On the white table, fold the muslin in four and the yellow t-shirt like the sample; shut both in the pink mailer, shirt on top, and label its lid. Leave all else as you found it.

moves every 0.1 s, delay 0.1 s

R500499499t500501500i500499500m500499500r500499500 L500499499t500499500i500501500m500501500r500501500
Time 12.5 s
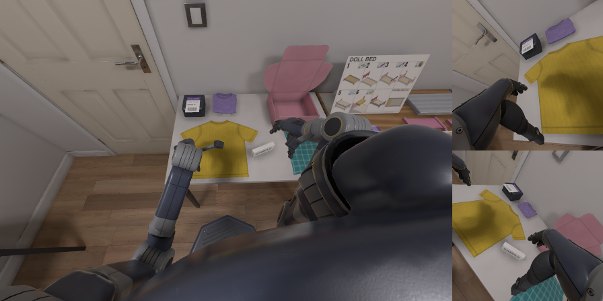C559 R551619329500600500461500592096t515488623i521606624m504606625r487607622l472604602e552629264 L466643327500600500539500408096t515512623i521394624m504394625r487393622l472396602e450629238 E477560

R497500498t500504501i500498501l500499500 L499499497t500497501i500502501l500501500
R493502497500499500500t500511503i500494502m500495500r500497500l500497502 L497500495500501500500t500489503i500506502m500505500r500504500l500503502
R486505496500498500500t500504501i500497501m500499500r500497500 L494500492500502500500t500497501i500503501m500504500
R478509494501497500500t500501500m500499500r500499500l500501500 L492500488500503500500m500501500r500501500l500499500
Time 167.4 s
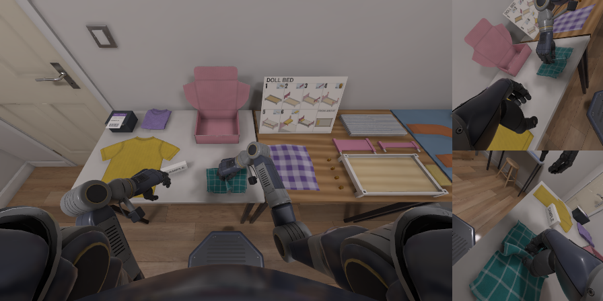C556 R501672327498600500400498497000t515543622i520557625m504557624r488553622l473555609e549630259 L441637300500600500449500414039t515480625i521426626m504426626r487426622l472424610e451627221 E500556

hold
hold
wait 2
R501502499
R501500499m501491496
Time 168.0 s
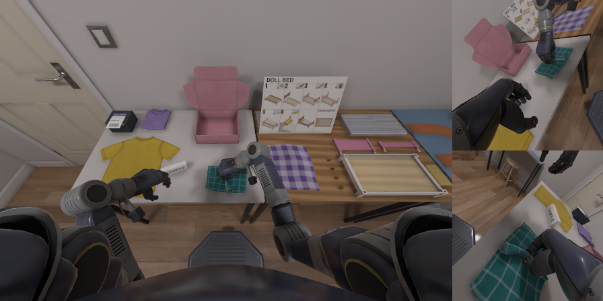C556 R501672327498600500400498496000t514543622i516558625m503557624r488552622l473554609e549630259 L441637300500600500449500414039t515480625i521426626m504426626r487426622l472424610e451627221 E500556

R501496499
R501492499
R501487499
R500485499
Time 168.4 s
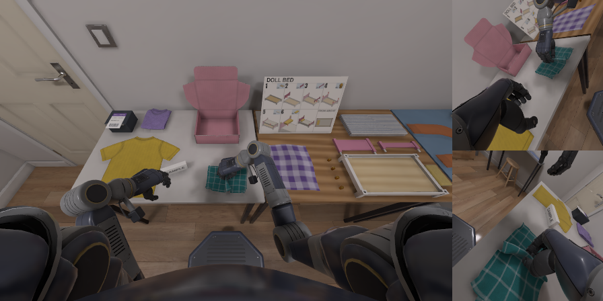C556 R501669326498600499400498497000t514543622i516558625m503557624r488552622l473554609e549630259 L441637299500600500449500414039t515480625i521426626m504426626r487426622l472424610e451627221 E500556

R500484500
R501484500
R501484500
R501484499
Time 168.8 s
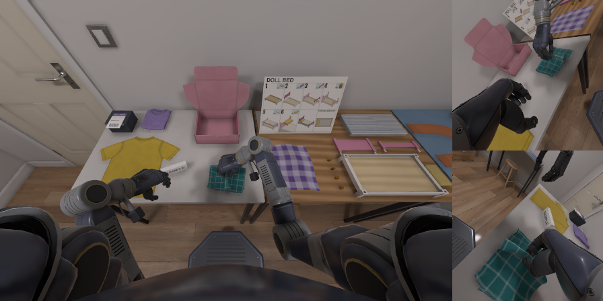C556 R501662326498600500400498497000t514543622i516558625m503557624r488552622l473554609e548629260 L441637299500600500449500414039t515480625i521426626m504426626r487426622l472424610e451627221 E500556

R501484499500499499500
R501484500
R501484500500500500500
R501484500
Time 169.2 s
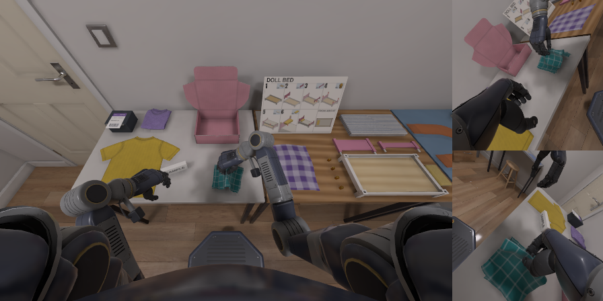C556 R502656327499600500400499496000t514543622i516558625m503557624r488552622l473554609e548629262 L441637299500600500449500414039t515480625i521426626m504426626r487426622l472424610e451627221 E500556

R501485500
R502486499
R504487499500501500500
R506487499500502499500
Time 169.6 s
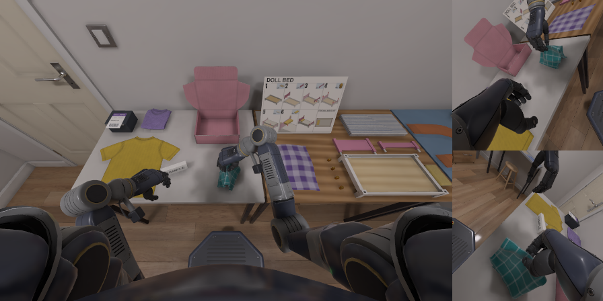C556 R502649327499600500400499496000t514543622i516558625m503557624r488552622l473554609e547628264 L441637299500600500449500414039t515480625i521426626m504426626r487426622l472424610e451627221 E500556

R508487500500502499500
R510487499
R511488499500502500500
R512489500
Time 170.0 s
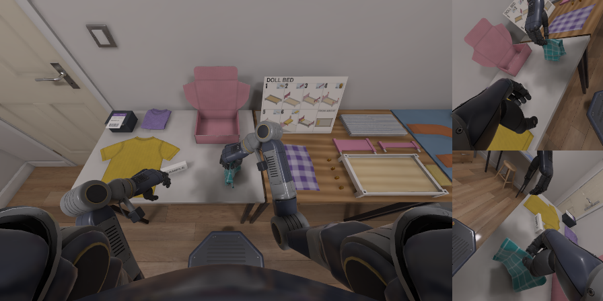C556 R506644327500600500400500499000t514543622i516558625m503557624r488552622l473554609e547628266 L441637299500600500449500414039t515480625i521426626m504426626r487426622l472424610e451627221 E500556

R511490499500501499500
R509491499500501499500
R507494499
R505497499
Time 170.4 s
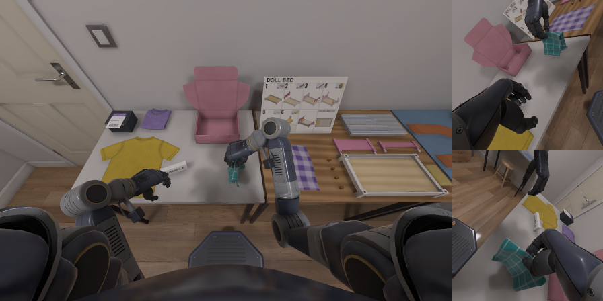C556 R510640327500600500400500501000t514543622i516558625m503557624r488552622l473554609e548628267 L441637299500600500449500414039t515480625i521426626m504426626r487426622l472424610e451627221 E500556

hold
R501499499
hold
hold
hold
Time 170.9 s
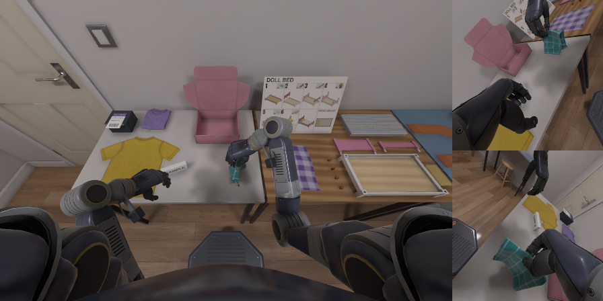C556 R511639327501600500400501501000t514543622i516558625m503557624r488552622l473554609e548628267 L441637299500600500449500414039t515480625i521426626m504426626r487426622l472424610e451627221 E500556

hold
hold
hold
hold
hold
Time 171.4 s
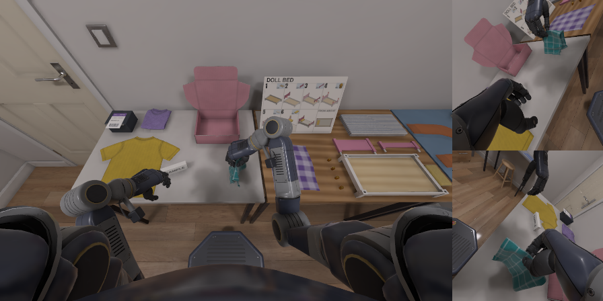C556 R511639327501600500400501501000t514543622i516558625m503557624r488552622l473554609e548628267 L441637299500600500449500414039t515480625i521426626m504426626r487426622l472424610e451627221 E500556

R499501499
R499502499
R498504499500500499500
R497506499
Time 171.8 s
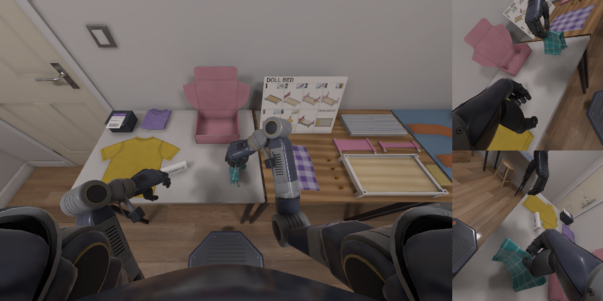C556 R511640327501600500400501501000t514543622i516558625m503557624r488552622l473554609e548628267 L441637299500600500449500414039t515480625i521426626m504426626r487426622l472424610e451627221 E500556

R495508499501501498500
R494510499501501498500
R492511499500500498500
R491511499500500498500
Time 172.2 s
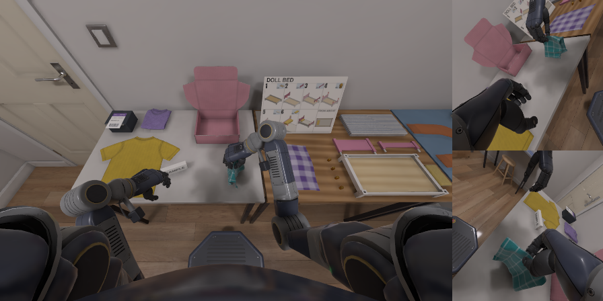C556 R508644327504600500400504502000t514543622i516558625m503557624r488552622l473554609e548628266 L441637299500600500449500414039t515480625i521426626m504426626r487426622l472424610e451627221 E500556

R491510499500500497500
R490510499501500497500
R490509500501500497500
R489509499500500496500
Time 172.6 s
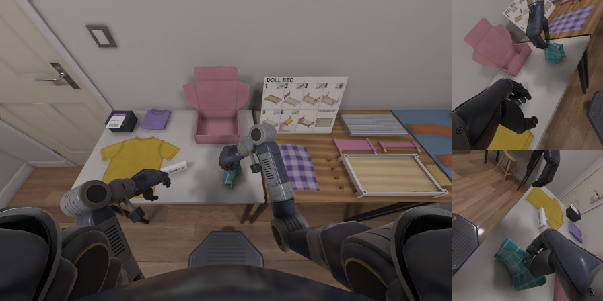C556 R504649327508600500400508502000t514543622i516558625m503557624r488552622l473554609e547628265 L441637299500600500449500414039t515480625i521426626m504426626r487426622l472424610e451627221 E500556

R489509499500500496500
R488509499500500497500
R488508500500500497500
R488508500500500497500
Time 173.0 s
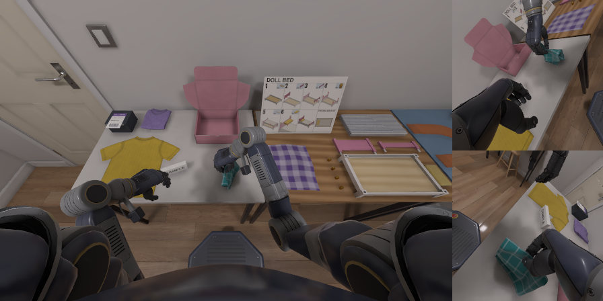C556 R499653327514599500401514502000t514543622i516558625m503557624r488552622l473554609e546628266 L441637299500600500449500414039t515480625i521426626m504426626r487426622l472424610e451627221 E500556

R487508499501500497500
R487508499501500497500
R488508499500500497500
R488508500500500497500
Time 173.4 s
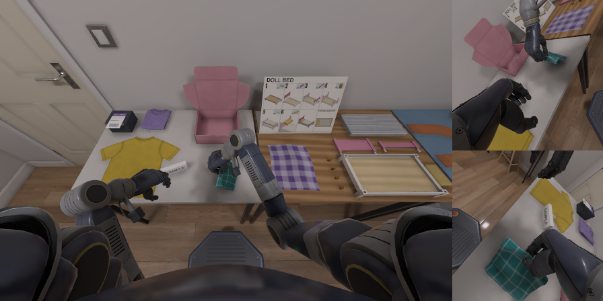C556 R494657327519598500402519501000t514543622i516558625m503557624r488552622l473554609e545627267 L441637299500600500449500414039t515480625i521426626m504426626r487426622l472424610e451627221 E500556

R488507499500500497500
R488507499500500497500
R488507499501500497500
R487508499501500497500
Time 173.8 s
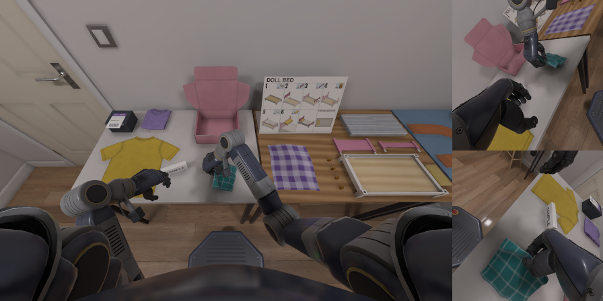C556 R489660327524597500403524501000t514543622i516558625m503557624r488552622l473554609e542626269 L441637299500600500449500414039t515480625i521426626m504426626r487426622l472424610e451627221 E500556

R487508499500500497500
R487507499500500497500
R488506500500500497500
R488507499500500497500
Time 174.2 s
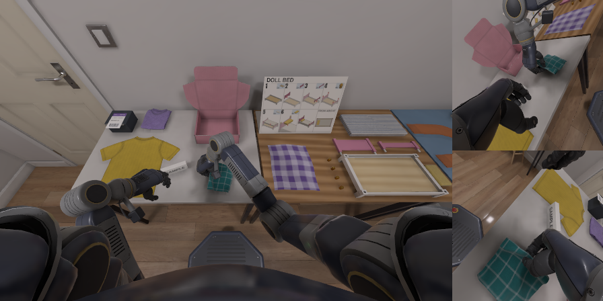C556 R483664327528596500404528501000t514543622i516558625m503557624r488552622l473554609e540625272 L441637299500600500449500414039t515480625i521426626m504426626r487426622l472424610e451627221 E500556

R488506499501500497500
R489506499501500498500
R491504499500500498500
R493503500
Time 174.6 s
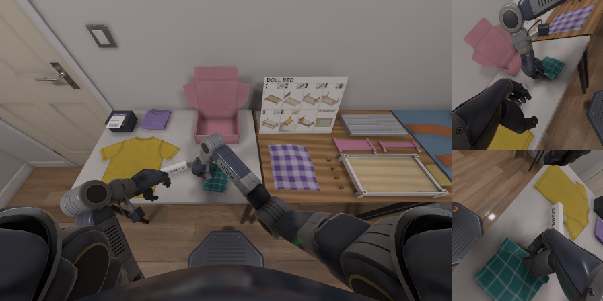C556 R478667327533595500405533502000t514543622i516558625m503557624r488552622l473554609e537623274 L441637299500600500449500414039t515480625i521426626m504426626r487426622l472424610e451627221 E500556

R495502500500500499500
R498501499
R500500499
hold
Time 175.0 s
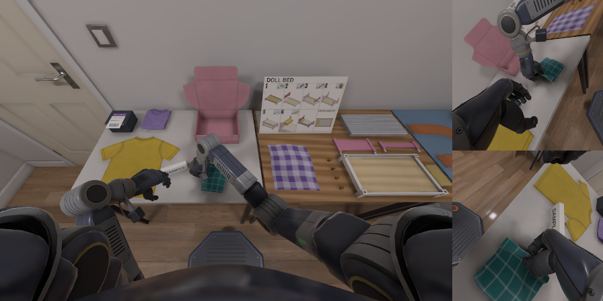C556 R476668327534594500406534501000t514543622i516558625m503557624r488552622l473554609e535622276 L441637299500600500449500414039t515480625i521426626m504426626r487426622l472424610e451627221 E500556

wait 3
R501500499
hold
hold
R501499499
hold
hold
R502498499
R504496499500500501500
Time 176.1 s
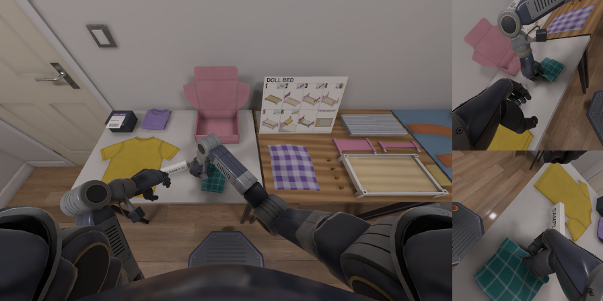C556 R476668327534594500406534501000t514543622i516558625m503557624r488552622l473554609e535622276 L441637299500600500449500414039t515480625i521426626m504426626r487426622l472424610e451627221 E500556

R506492499500500502500
R508489499500500503500
R510486499500500504500
R512484499500500505500
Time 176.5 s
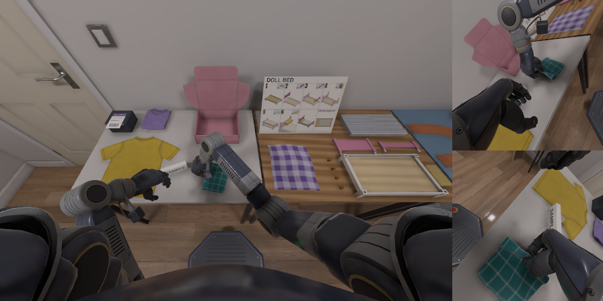C556 R479664327531595500405531501000t514543622i516558625m503557624r488552622l473554609e537623275 L441637299500600500449500414039t515480625i521426626m504426626r487426622l472424610e451627221 E500556

R514482499500500506500
R515481499500500506500
R516482499500500505500i503479491
R515482499500500505500
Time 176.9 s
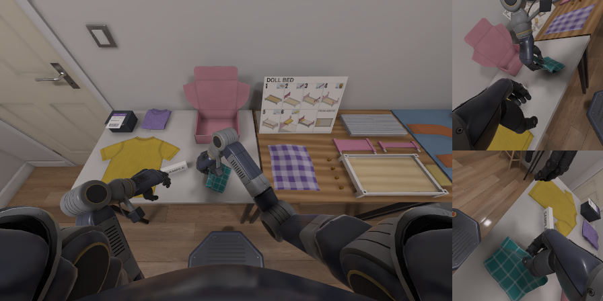C556 R484657327522598500402522502000t514543622i517558625m503557624r488552622l473554609e540625272 L441637299500600500449500414039t515480625i521426626m504426626r487426622l472424610e451627221 E500556

R515482499500500504500t504529484
R516481500500500504500t503527485i493481492m501492497r500499500l500499500
R516482500500500504500i491484493
R516482501500500504500m501490496l500499500
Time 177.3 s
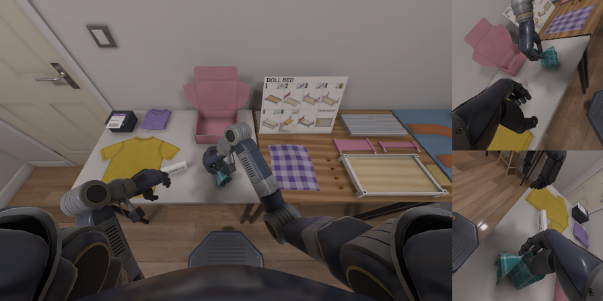C556 R491649327515599500401515502000t515549620i529553625m504557625r488552622l472554609e543626271 L441637299500600500449500414039t515480625i521426626m504426626r487426622l472424610e451627221 E500556

R516482501500499504500i492483492r500499500l500499500
R516482501499500504500i496480491m502487494l500499500
R516483501499500504500
R516483501500500504500t508524487
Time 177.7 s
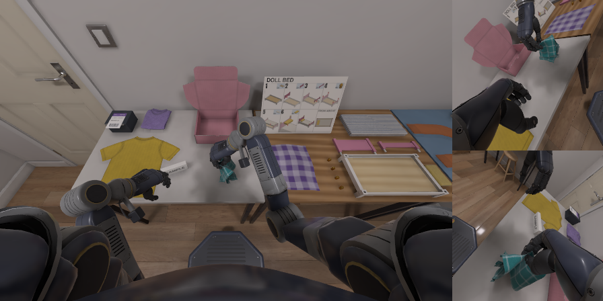C556 R497641328509600500400509502000t510550619i520556625m502562627r488551622l472553609e544626271 L441637299500600500449500414039t515480625i521426626m504426626r487426622l472424610e451627221 E500556

R517483501
R517484501500500502500
R516484502
R517484502500500501500t512524486
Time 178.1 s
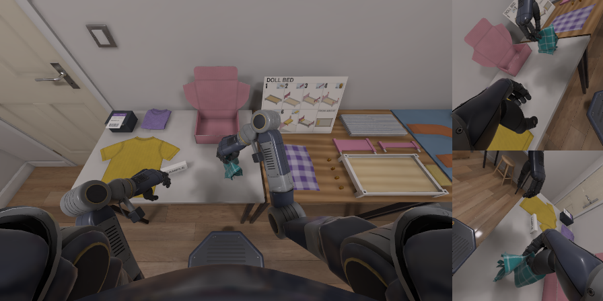C556 R504634329504600500400504501000t507549620i518556626m502563628r488551622l472552609e546625273 L441637299500600500449500414039t515480625i521426626m504426626r487426622l472424610e451627221 E500556

R517484502500500501500
R517485503500500501500
R517485504500500501500
R517485504500500501500e517495512
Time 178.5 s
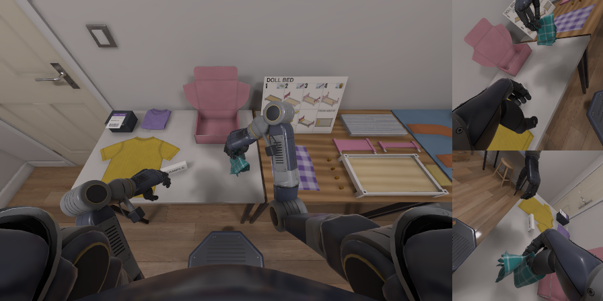C556 R511627330503600500400503501000t507549619i518556626m502563628r488551622l472552609e547624276 L441637299500600500449500414039t515480625i521426626m504426626r487426622l472424610e451627221 E500556

R517485504500500501500e527494513
R517487503e527494511
R514489502500500501500e521494509
R511492502e516495506
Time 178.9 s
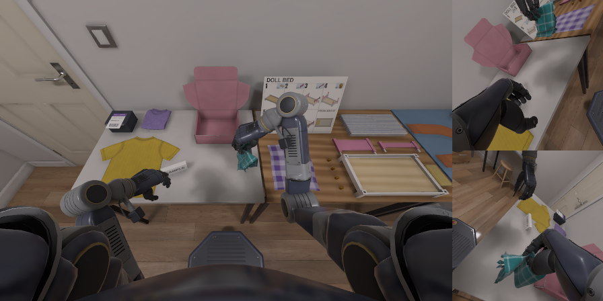C556 R518622332502600501400501501000t507549619i518556626m502563628r488551622l472552609e555621281 L441637299500600500449500414039t515480625i521426626m504426626r487426622l472424610e451627221 E500556

R507494501499500501500e510496505
R504496500e506498503
R502498500
hold
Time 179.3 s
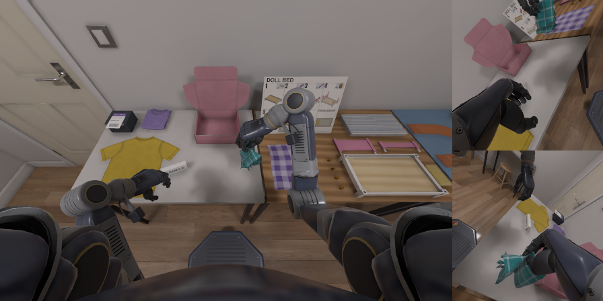C556 R521619333500600500400500501000t507549619i518556626m502563628r488551622l472552609e561620283 L441637299500600500449500414039t515480625i521426626m504426626r487426622l472424610e451627221 E500556

hold
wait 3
R499500499
hold
hold
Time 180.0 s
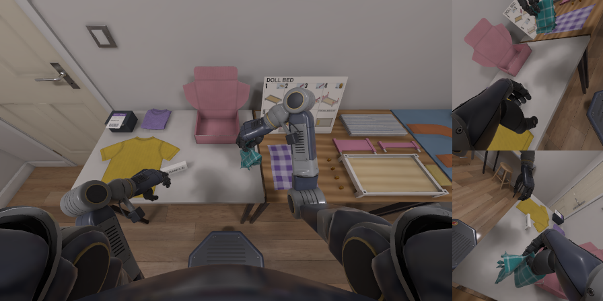C556 R521619333500600500400500501000t507549619i518556626m502563628r488551622l472552609e561620283 L441637299500600500449500414039t515480625i521426626m504426626r487426622l472424610e451627221 E500556

hold
hold
B503502500
B511508499
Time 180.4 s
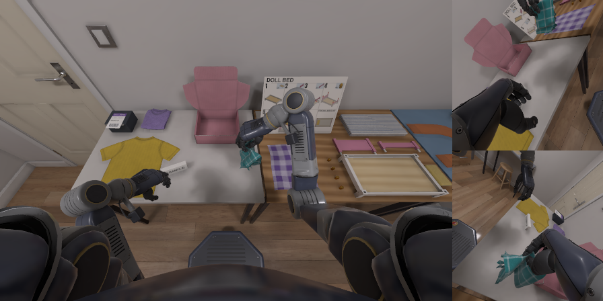C556 R521620333500600500400500501000t507549619i518556626m502563628r488551622l472552609e561620283 L441637299500600500449500414039t515480625i521426626m504426626r487426622l472424610e451627221 E500556

B523516498
B535524498
B543530497
B545532497
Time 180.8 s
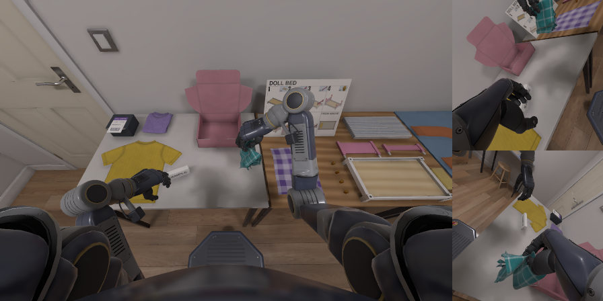C555 R520619334500600500400500501000t507549619i518556626m502563628r488551622l472552609e559620286 L440637300500600500449500414039t515480625i521426626m504426626r487426622l472424610e450627223 E500556

B543530497
B537526497
B528519498
B515510499
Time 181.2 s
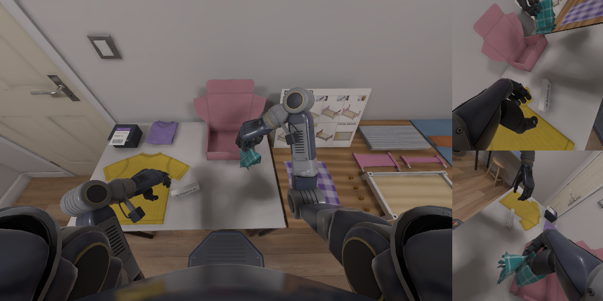C556 R521620333501600499400501501000t507549619i518556626m502563628r488551622l472552609e562620282 L441637299501600500449500414039t515480625i521426626m504426626r487426622l472424610e452627219 E500556

hold
hold
hold
hold
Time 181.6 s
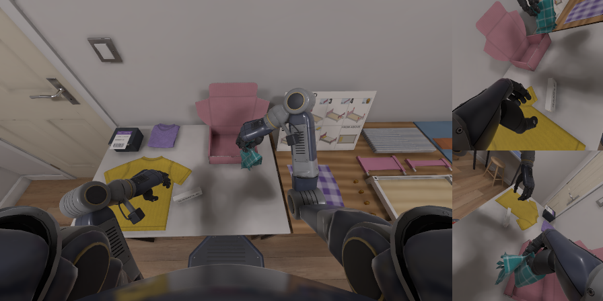C556 R521619332500600500400500501000t507549619i518556626m502563628r488551622l472552609e561620283 L441637299500600500449500414039t515480625i521426626m504426626r487426622l472424610e451627220 E500556

R498501503500500500500
hold
hold
hold
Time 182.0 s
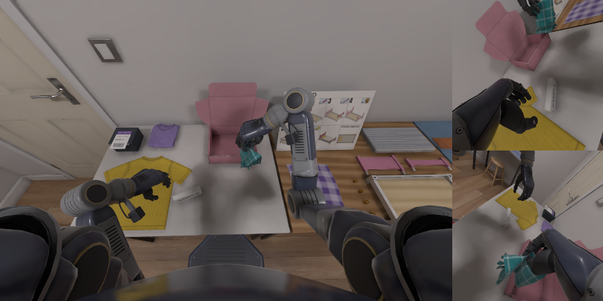C556 R521620333500600500400500501000t507549619i518556626m502563628r488551622l472552609e561620283 L441637299500600500449500414039t515480625i521426626m504426626r487426622l472424610e451627220 E500556

hold
hold
hold
hold
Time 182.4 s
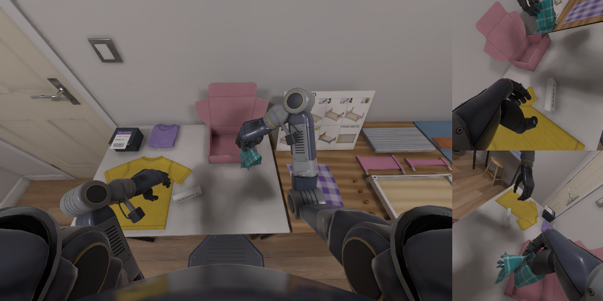C556 R521619333500600500400500501000t507549619i518556626m502563628r488551622l472552609e560620284 L441637299500600500449500414039t515480625i521426626m504426626r487426622l472424610e451627221 E500556

hold
hold
R500499501t511522489i501481492m502483493
R500498505t511518492i502483493m502484494e505496505
R499498510500499500500t511515494i502485494m502485494e510493509
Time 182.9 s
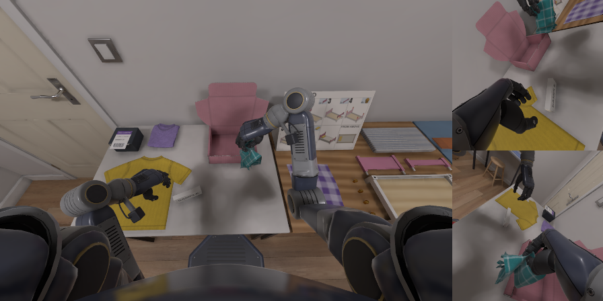C556 R521619334500600500400500501000t507549619i518556626m502563628r488551622l472552609e561620284 L441637299500600500449500414039t515480625i521426626m504426626r487426622l472424610e451627221 E500556

R499498514t510513495i502486494m503486494r500499499e512490512
R498498517500498500500t508512495i498488495m502488495l500499500e512488514
R498497519t508511496i499489496r500499500e512486515
R499498521501499500500t507510496e511485515
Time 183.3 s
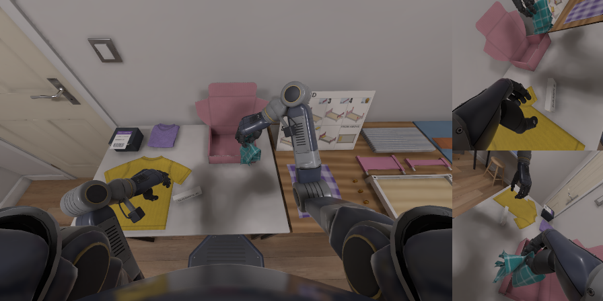C556 R520619340500600499400500499000t510548621i522554625m503561628r488550621l472552609e565615289 L441637299500600500449500414039t515480625i521426626m504426626r487426622l472424610e451627221 E500556

R499499521501499501500i499490496m502489495e506486514
R498499521501498501500t507510496
R497499521t507509497
R497499522500499500500
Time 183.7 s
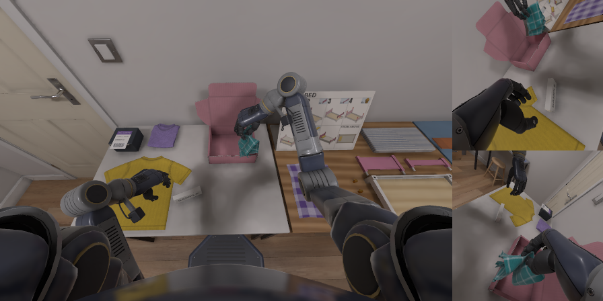C556 R520619349500600500400500497000t510548621i522554625m504561627r488550622l472551609e568609295 L441637299500600500449500414039t515480625i521426626m504426626r487426622l472424610e451627220 E500556

R497500523
R497501524
R497502524501500500500
R497502522
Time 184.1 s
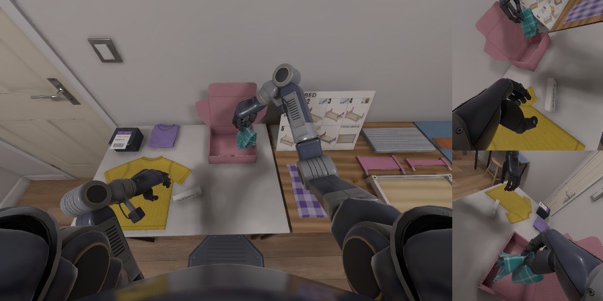C556 R518619360500600499400500496000t510548621i522554625m504561627r488550622l472551609e566603301 L441637299500600500449500414039t515480625i521426626m504426626r487426622l472424610e451627220 E500556

R498503519
R499504515
R499506510
R500512506
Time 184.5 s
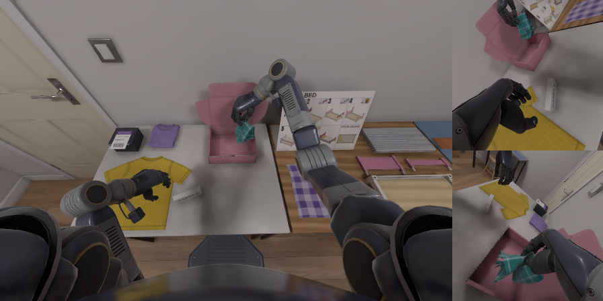C556 R517621369500600500400500496000t510548621i522554625m504561627r488550622l472551609e564597306 L441637299500600500449500414039t515480625i521426626m504426626r487426622l472424610e451627220 E500556

R500517504
R500519502
R500518501
R500514500
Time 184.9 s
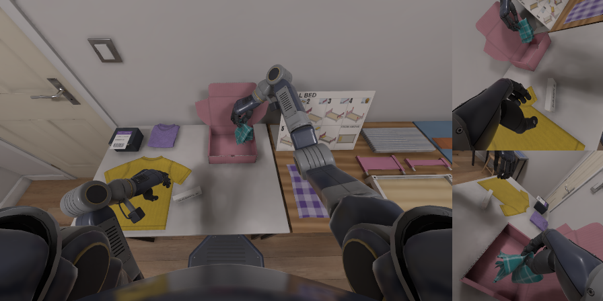C556 R517628371500600500400500496000t510548621i522554625m504561627r488550622l472551609e563598306 L441637299500600500449500414039t515480625i521426626m504426626r487426622l472424610e451627220 E500556

R500509499
R500504499
hold
hold
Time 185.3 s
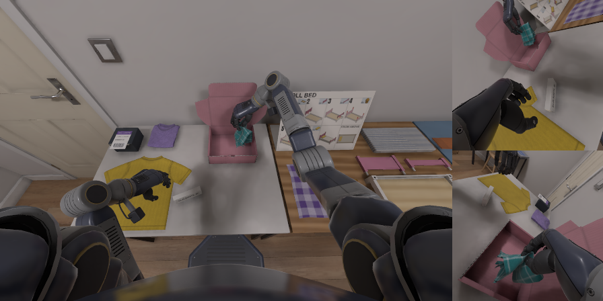C556 R517632372500600500400500496000t510548621i522554625m504561627r488550622l472551609e562599305 L441637299500600500449500414039t515480625i521426626m504426626r487426622l472424610e451627220 E500556

hold
hold
hold
hold
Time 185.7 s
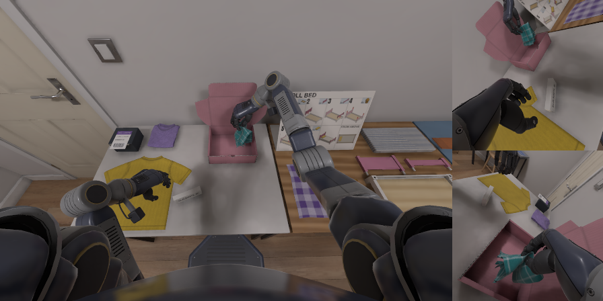C556 R517632372500600500400500496000t510548621i522554625m504561627r488550622l472551609e562599305 L441637299500600500449500414039t515480625i521426626m504426626r487426622l472424610e451627220 E500556

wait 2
R501498499
R503496499
R505494499
R506492499
R508489500
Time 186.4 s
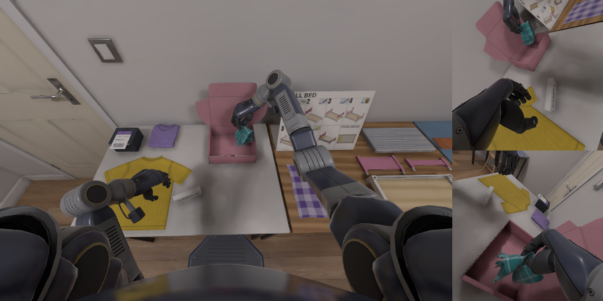C556 R518631372500600500400500496000t510548621i522554625m504561627r488550622l472551609e563598305 L441637299500600500449500414039t515480625i521426626m504426626r487426622l472424610e451627220 E500556

R510487500
R513488499
R515490500
R517493500
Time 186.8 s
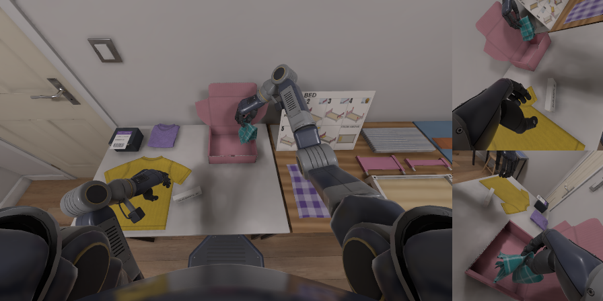C556 R523626372500600500400500496000t510548621i522554625m504561627r488550622l472551609e565597306 L441637299500600500449500414039t515480625i521426626m504426626r487426622l472424610e451627220 E500556

R520497499
R522500499
R524502499
R525502499
